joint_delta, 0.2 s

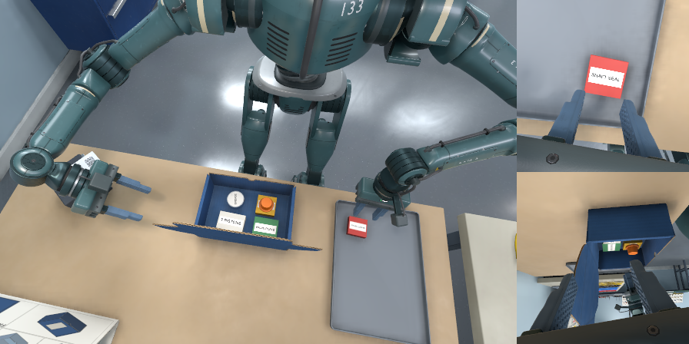R joints 34 56 -23 78 109 -94 89, 465 -322 172, -1 77 -64, -99 -12 -13, 60. L joints 64 64 -91 129 54 -74 65, 359 234 73, 21 -1 -98, -8 -100 -1, 40. Torso joints 417. Base. Camera 599 -21 757, -41 -7 -91, -18 98 1

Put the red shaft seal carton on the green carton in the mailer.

R500500500499500500500500 L500492500491503497498536 B500500500
